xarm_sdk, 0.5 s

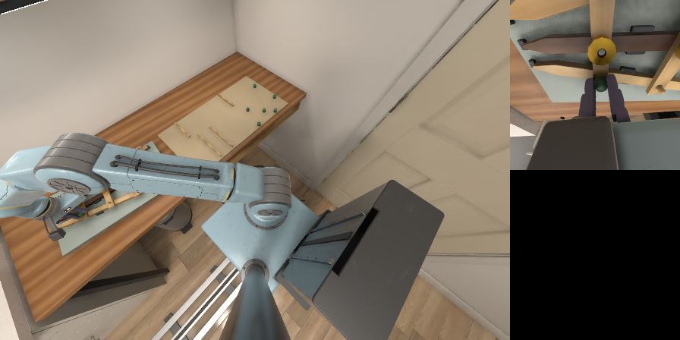R 522 490 932, 0 0 -100, 6 -100 0, 16. Base. Camera -17 140 1546, 30 -32 -90, -72 -69 0
arm.set_servo_cartesian([521.9, 490.4, 932.2, 179.8, -0.1, 3.6])
arm.set_gripper_position(186)
base.move(0.0, 0.0, 0.0)

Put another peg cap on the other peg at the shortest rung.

arm.set_servo_cartesian([521.9, 490.4, 931.6, 179.8, -0.2, 3.6])
arm.set_gripper_position(369)
base.move(0.0, 0.1, 0.0)
